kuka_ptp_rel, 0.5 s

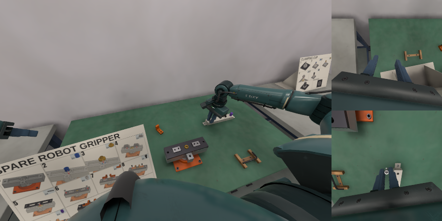R joints 73 70 -88 96 -97 76 -78, 443 -397 948, 1 1 -100, 97 25 2, 12. L joints 107 85 -104 114 -93 63 13, 467 376 1104, 47 -15 -87, -30 -95 1, 48. Torso joints 488. Base. Head -17 43. Camera 108 -25 1422, 70 -22 -68, -29 -96 0

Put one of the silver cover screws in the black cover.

R: PTP_REL {A1 0.44, A2 3.86, A3 0.40, A4 14.39, A5 -2.05, A6 1.95, A7 -8.80}
R: GRIP(0.1)
